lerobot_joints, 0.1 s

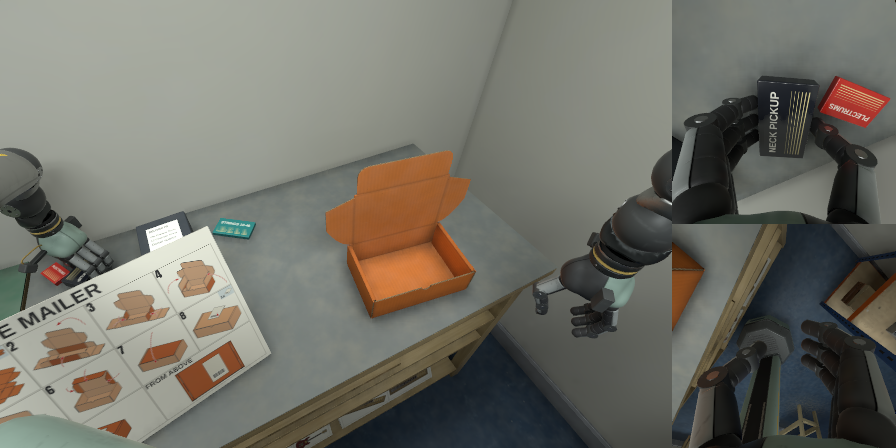R joints 98 53 -105 104 -82 4 -120, 503 -307 145, -3 0 -100, -17 -99 0, 40, tips 0 -30 145, 23 28 146, 0 28 146, -23 28 146. L joints 79 61 -119 33 -61 29 -20, 448 730 18, 1 -1 -100, 1 100 -1, 56, tips 0 38 145, 23 -36 147, 0 -36 147, -23 -35 147. Torso joints 810. Base. Camera 132 20 686, 66 16 -73, 24 -97 0
{"right_j1.pos": 98.3, "right_j2.pos": 53.2, "right_j3.pos": -105.0, "right_j4.pos": 103.8, "right_j5.pos": -81.7, "right_j6.pos": 4.1, "right_j7.pos": -120.0, "right_grip.pos": 32, "right_thumb_x.pos": 0.0, "right_thumb_y.pos": -29.5, "right_thumb_z.pos": 144.9, "right_index_x.pos": 23.0, "right_index_y.pos": 27.9, "right_index_z.pos": 146.3, "right_middle_x.pos": 0.0, "right_middle_y.pos": 28.0, "right_middle_z.pos": 146.4, "right_ring_x.pos": -23.0, "right_ring_y.pos": 27.6, "right_ring_z.pos": 146.4, "left_j1.pos": 78.9, "left_j2.pos": 61.5, "left_j3.pos": -118.8, "left_j4.pos": 33.0, "left_j5.pos": -61.5, "left_j6.pos": 28.6, "left_j7.pos": -20.3, "left_grip.pos": 45, "left_thumb_x.pos": 0.0, "left_thumb_y.pos": 38.0, "left_thumb_z.pos": 145.1, "left_index_x.pos": 23.0, "left_index_y.pos": -36.3, "left_index_z.pos": 146.6, "left_middle_x.pos": 0.0, "left_middle_y.pos": -36.2, "left_middle_z.pos": 146.7, "left_ring_x.pos": -23.0, "left_ring_y.pos": -35.0, "left_ring_z.pos": 146.8, "t1.pos": 809.6, "forward.pos": 0.0, "left.pos": 0.0, "turn_left.pos": 0.0}

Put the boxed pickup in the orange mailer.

{"right_j1.pos": 98.3, "right_j2.pos": 53.2, "right_j3.pos": -105.0, "right_j4.pos": 103.8, "right_j5.pos": -81.7, "right_j6.pos": 4.1, "right_j7.pos": -120.0, "right_grip.pos": 32, "right_thumb_x.pos": 0.0, "right_thumb_y.pos": -29.5, "right_thumb_z.pos": 144.9, "right_index_x.pos": 23.0, "right_index_y.pos": 28.0, "right_index_z.pos": 146.5, "right_middle_x.pos": 0.0, "right_middle_y.pos": 28.0, "right_middle_z.pos": 146.5, "right_ring_x.pos": -23.0, "right_ring_y.pos": 27.3, "right_ring_z.pos": 146.4, "left_j1.pos": 78.7, "left_j2.pos": 61.4, "left_j3.pos": -118.9, "left_j4.pos": 32.9, "left_j5.pos": -61.3, "left_j6.pos": 28.6, "left_j7.pos": -20.3, "left_grip.pos": 29, "left_thumb_x.pos": 0.0, "left_thumb_y.pos": 22.7, "left_thumb_z.pos": 142.1, "left_index_x.pos": 23.0, "left_index_y.pos": -27.5, "left_index_z.pos": 145.2, "left_middle_x.pos": 0.0, "left_middle_y.pos": -27.3, "left_middle_z.pos": 145.4, "left_ring_x.pos": -23.0, "left_ring_y.pos": -26.1, "left_ring_z.pos": 145.4, "t1.pos": 809.5, "forward.pos": 0.0, "left.pos": 0.0, "turn_left.pos": 0.0}
